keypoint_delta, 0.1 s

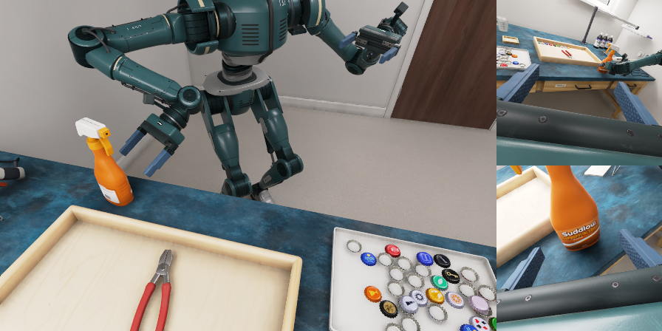R -280 445 548, -61 46 -64, -72 0 69, 110. L 313 258 792, -67 7 -74, -74 -11 66, 110. Camera 643, 0 64 76, 100 0 0

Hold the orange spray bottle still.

R500500499500500501500500501 L500500500
